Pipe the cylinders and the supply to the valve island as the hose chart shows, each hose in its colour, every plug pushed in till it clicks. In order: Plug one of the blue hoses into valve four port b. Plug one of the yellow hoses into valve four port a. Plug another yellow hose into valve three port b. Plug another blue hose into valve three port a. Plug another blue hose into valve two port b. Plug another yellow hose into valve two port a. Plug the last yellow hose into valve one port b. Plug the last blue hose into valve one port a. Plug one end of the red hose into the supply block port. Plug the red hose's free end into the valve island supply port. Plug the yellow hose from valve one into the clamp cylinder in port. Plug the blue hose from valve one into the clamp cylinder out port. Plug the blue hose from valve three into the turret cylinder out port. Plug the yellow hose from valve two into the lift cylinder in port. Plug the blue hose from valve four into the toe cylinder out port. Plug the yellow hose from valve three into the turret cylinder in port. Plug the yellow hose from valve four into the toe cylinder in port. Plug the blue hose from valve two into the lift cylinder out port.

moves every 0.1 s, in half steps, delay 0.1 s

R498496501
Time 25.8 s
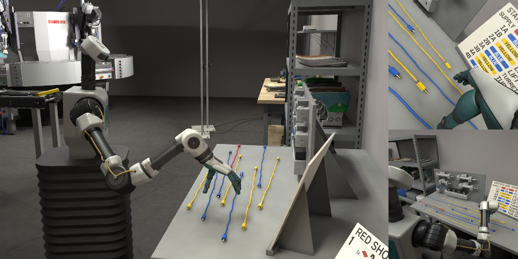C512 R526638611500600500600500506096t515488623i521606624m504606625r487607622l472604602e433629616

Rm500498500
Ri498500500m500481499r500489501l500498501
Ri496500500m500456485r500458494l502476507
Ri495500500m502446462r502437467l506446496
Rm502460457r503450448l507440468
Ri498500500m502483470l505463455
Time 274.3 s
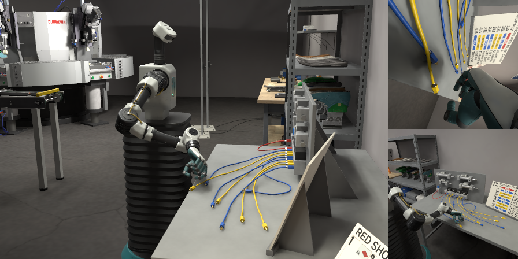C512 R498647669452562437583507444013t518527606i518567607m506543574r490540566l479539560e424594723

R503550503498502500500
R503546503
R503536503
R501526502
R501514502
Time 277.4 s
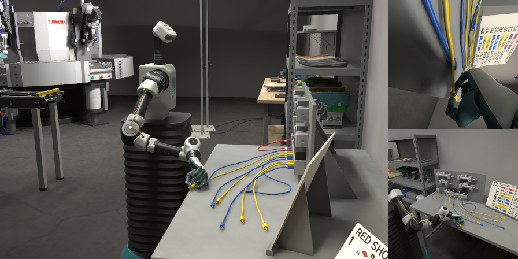C512 R499657669452561437583506444002t519534607i520559608m507545562r490542557l478541551e425611733

R516464518503492497500t500508495i501491495
R526464527503488495500r500501499
R534466536503486495500
R544466544504482493500
R555462553504478491500
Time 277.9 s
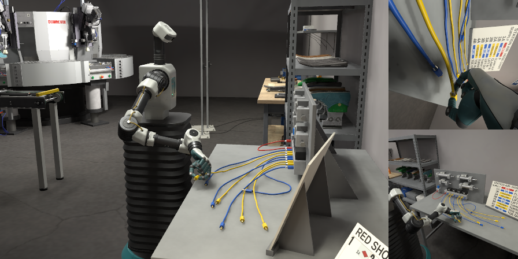C512 R505649675461564434588504452003t518534606i520559608m507546562r490543555l478542551e424605729

R563460561505472489500
R566462564505468487500
R568464565508466485500
R566468564508466485500
R564468564508464485500m500499501
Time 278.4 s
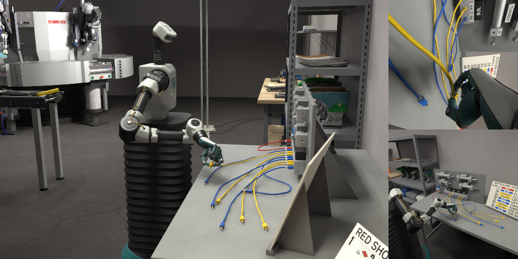C512 R522640691487571431597495477003t518534606i520559608m507546562r490543555l478542551e425605729

R563470561508464485500t501511494i501489494r500501500
R563472559508466485500t501513493i501487493
R562474557508466485500t502515491i502486491
R562474557506466485500t502517490i503484490
R560474556506464485500t502519488i504482488
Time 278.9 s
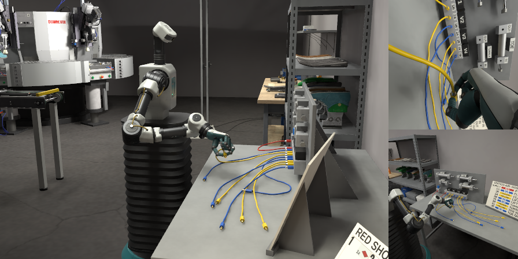C512 R539633706518575436598484508003t518534606i518558608m507545563r490543555l478542551e428610732

R560474556508464484500t502520487
R558474554508466485500
R558476554508466485500
R560476555508464485500
R559478552508464485500
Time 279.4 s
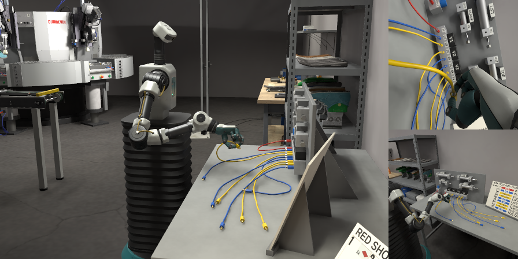C512 R556627721546574451588470536003t518534606i519558608m507545563r490543555l478542551e435618737

R561478553508466485500
R560478555508466485500
R562476557508464485500
R562478557508464485500
R564478557508464485500
